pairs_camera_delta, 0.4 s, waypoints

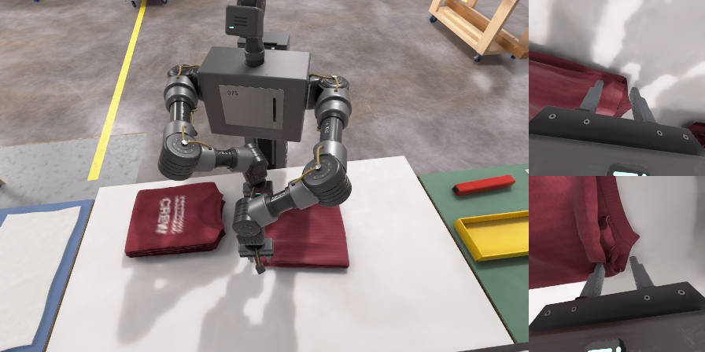R -11 111 1095, 12 61 78, -99 7 9, 45. L -15 293 954, 11 61 78, -99 6 9, 48. Base. Camera 956, -3 -61 -79

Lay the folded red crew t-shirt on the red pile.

R: position x=+0 y=+1 z=+2 | L: position x=+0 y=+1 z=+2
